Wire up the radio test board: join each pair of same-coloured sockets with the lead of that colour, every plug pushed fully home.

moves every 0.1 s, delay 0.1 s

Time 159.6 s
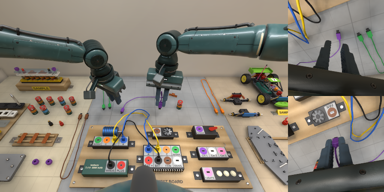C543 R515594339493599485401496515012e581525306 L473598347511598516417501556021e409517301 E500543

R516507495509491497500 L497518504492498506500
R509504498505495498500 L498512502496499503500
R503501499 L499504500499500501500
hold
R500500500500500500500 L500500500
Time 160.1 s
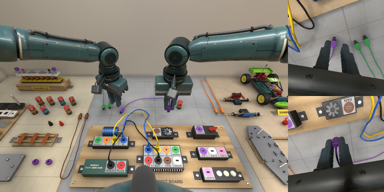C543 R523596336500600500400500500012e587523303 L472605350500600500415500553021e416522306 E500543

hold
hold
hold
hold
hold
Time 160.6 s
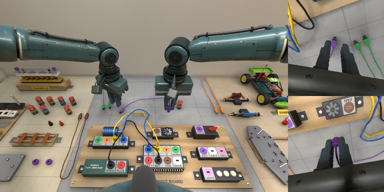C543 R523596336500600500400500500012e587523303 L472605350500600500415500553021e417522306 E500543

hold
hold
hold
hold
hold
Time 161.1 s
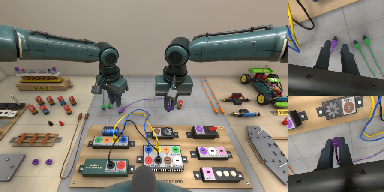C543 R523596336500600500400500500012e587523303 L472605350500600500415500553021e417522306 E500543

hold
hold
hold
hold
hold
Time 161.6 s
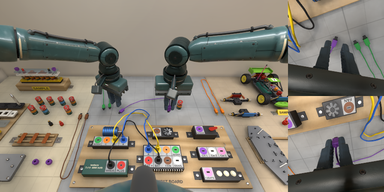C543 R523596336500600500400500500012e587523303 L472605350500600500415500553021e417522306 E500543

hold
hold
L501514503500503500500
L502527506500506500500e509515506
Re499496500 L502533507500507500500e511518506
